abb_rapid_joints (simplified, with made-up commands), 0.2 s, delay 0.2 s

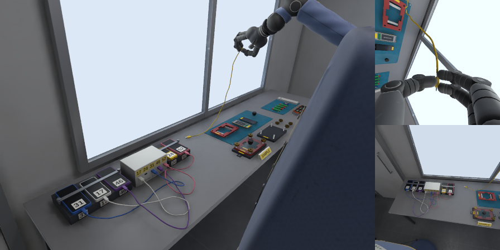R joints 136 93 -108 117 -75 -29 88, 704 -735 520, 76 -32 -56, 65 43 63, 0, tips 0 -13 159, 15 9 160, -15 11 161. Torso joints 744. Base. Camera 39 439 707, 59 -68 -44, -74 -67 4
MoveAbsJ [136.0,92.5,-107.6,117.2,-75.1,-28.5,87.7], v10, fine, tool0;
g_MoveTo 0.2;
Set_thumb [0.0,-12.7,158.6];
Set_index [15.2,8.6,159.9];
Set_middle [-15.2,11.5,160.9];
Set_torso [744.3];
Set_base [0.0,0.0,0.0];

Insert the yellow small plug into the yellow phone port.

MoveAbsJ [141.4,95.6,-109.4,121.9,-78.6,-25.6,87.9], v150, fine, tool0;
g_MoveTo 0.0;
Set_thumb [0.0,-9.3,156.9];
Set_index [15.2,7.4,159.1];
Set_middle [-15.2,7.0,158.6];
Set_base [0.1,0.0,0.0];
